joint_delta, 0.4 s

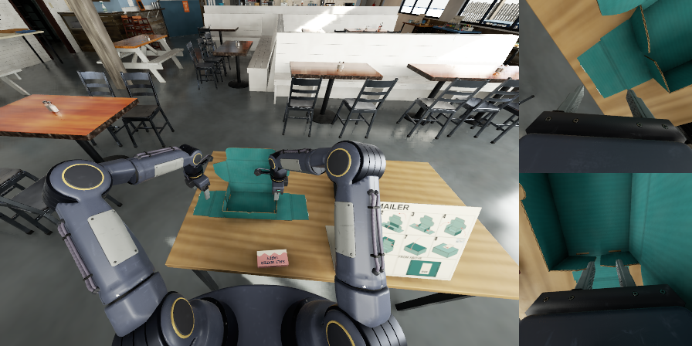R joints -14 55 0 79 -26 52 -57, 556 -77 82, 4 0 -100, 100 -3 4, 39. L joints 25 47 34 83 -54 65 -11, 546 272 111, 3 6 -100, -62 -79 -6, 80. Torso joints 510. Base. Head 0 46. Camera 51 1 745, 70 0 -72, 0 -100 0

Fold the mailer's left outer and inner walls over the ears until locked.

R508517500491502499495502 L533517456450511485584500 T499 B500500500 E500500
